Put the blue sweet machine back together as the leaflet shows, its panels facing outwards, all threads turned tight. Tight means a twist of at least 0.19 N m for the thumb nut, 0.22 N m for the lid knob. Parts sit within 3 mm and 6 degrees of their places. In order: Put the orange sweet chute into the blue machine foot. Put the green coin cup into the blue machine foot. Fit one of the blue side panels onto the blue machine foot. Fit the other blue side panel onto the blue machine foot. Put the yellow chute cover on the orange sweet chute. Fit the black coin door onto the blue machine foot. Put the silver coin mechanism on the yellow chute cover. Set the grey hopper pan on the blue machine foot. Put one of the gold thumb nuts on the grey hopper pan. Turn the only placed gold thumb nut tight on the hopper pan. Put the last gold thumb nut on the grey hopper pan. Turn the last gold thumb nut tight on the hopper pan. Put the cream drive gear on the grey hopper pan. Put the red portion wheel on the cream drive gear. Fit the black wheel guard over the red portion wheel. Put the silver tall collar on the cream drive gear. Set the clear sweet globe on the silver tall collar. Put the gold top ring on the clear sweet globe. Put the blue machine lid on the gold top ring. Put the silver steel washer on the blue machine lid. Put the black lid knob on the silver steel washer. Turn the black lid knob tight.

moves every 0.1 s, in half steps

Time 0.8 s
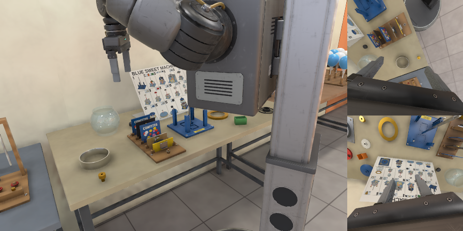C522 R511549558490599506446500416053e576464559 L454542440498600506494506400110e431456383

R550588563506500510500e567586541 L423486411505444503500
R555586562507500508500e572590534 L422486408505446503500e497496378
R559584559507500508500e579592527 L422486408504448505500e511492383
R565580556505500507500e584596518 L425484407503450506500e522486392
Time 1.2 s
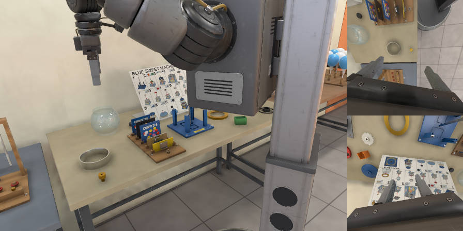C522 R522566570484598510446500416053e590482566 L438539422493599509530510405110e430456360

R574576556505502507500e589592507 L427484408503450506500e525494395
R581572557505502507500e597592498 L426484406503450506500e523504399
R582566554505502507500e596584486 L429486405503450506500e521512407
R585564553505502507500e596580477 L431488401502446508500e529506413
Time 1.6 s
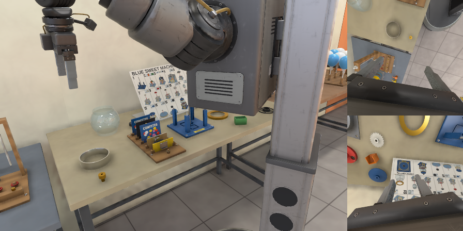C522 R538580581480597513445500416053e608500566 L424535403486599508560515421110e434457339

R586562551505504507500 L436490400502446508500e530508423
R588560552505504507500 L449492409501452507500
R590560553507504508500 L462496427501460507500
R587558554507504508500 L476502455499474506500
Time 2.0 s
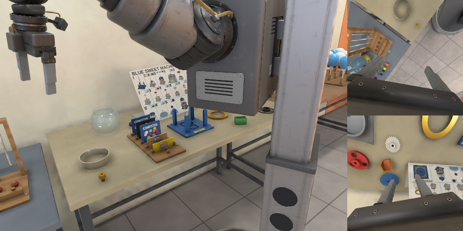C522 R555591591475595517443500418053e626512558 L414534387480598505581519444110e438460325

R584556555509506509500e563534459
R571548550507504508500e549524465
R554538538506504506500e534512475
R531522526504502505500e520510484 L500502500
